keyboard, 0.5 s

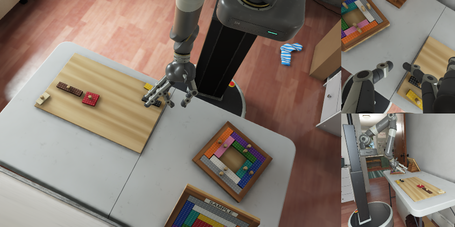R 123 905 477, 2 84 -55, -99 -5 -12, 25, tips 0 -25 176, 30 125 157, 0 23 178, -30 123 159. Camera 1015, 9 90 42, 99 -10 0

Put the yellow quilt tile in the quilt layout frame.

> a73 f9 w86 e12
